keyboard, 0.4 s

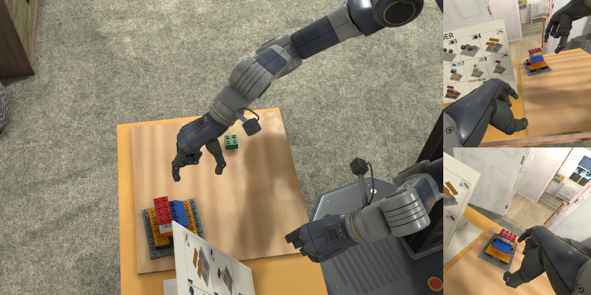R -54 943 616, -1 97 -26, -97 -8 -25, 50, tips 16 3 123, 15 92 125, 6 43 74, -10 40 66, -21 39 59. L 167 984 494, -16 91 39, 93 0 37, 31, tips 15 -15 125, 15 -79 125, 6 -44 74, -10 -40 67, -21 -39 60. Base. Camera 1103, 0 81 59, 100 0 0

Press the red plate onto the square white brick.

R> d37 r17 w27 z5 thumb -2 -1 0 index 0 3 0 L> x1
